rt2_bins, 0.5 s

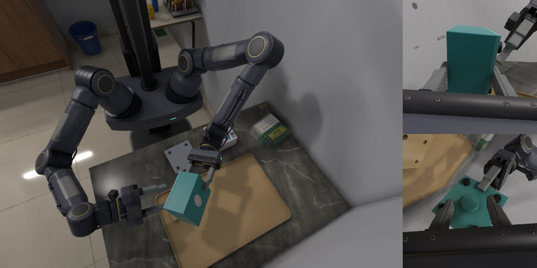R 557 -62 167, -1 97 -24, -71 16 69, 55. L 554 44 182, 77 -64 3, -57 -70 -42, 67. Base. Camera 728 -28 818, -47 21 -86, 33 94 5

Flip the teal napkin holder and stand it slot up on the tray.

0 112 65 162 128 128 128 126 134 145 113 175 106 117 133 128 128 128
